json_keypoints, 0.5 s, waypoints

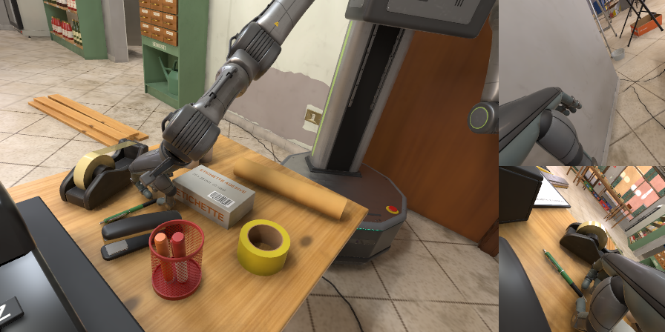R 504 -678 462, -13 9 -99, -54 -84 0, 9, tips 21 37 128, 21 75 130, 8 52 88, -12 48 78, -25 47 71. L 601 266 618, 0 0 -100, -100 0 0, 114, tips 18 13 147, 25 -124 148, 5 -125 149, -15 -125 145, -33 -123 122. Camera 999 -531 875, -86 9 -51, 3 99 14
{"right": {"points": [519.3, -688.2, 581.0, 511.7, -665.8, 462.5, 496.1, -690.1, 462.4], "thumb": [20.8, 36.7, 128.3], "index": [21.0, 75.1, 130.1], "middle": [7.7, 51.7, 88.5], "ring": [-11.6, 48.0, 78.2], "little": [-25.1, 46.6, 70.5]}, "left": {"points": [600.9, 265.5, 738.5, 533.6, 265.7, 618.6, 667.8, 265.6, 618.3], "thumb": [17.9, 12.6, 147.0], "index": [25.1, -124.1, 148.4], "middle": [4.8, -124.5, 149.1], "ring": [-14.9, -125.3, 144.6], "little": [-33.4, -123.0, 122.4]}}

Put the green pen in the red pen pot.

{"right": {"points": [519.3, -687.4, 577.5, 509.6, -669.0, 458.9, 498.7, -686.1, 458.9], "thumb": [20.8, 41.3, 128.4], "index": [22.0, 65.3, 129.8], "middle": [7.6, 51.7, 88.6], "ring": [-11.7, 48.0, 78.4], "little": [-25.4, 46.5, 70.1]}, "left": {"points": [600.7, 265.7, 738.5, 533.5, 265.7, 618.6, 667.7, 265.6, 618.4]}}
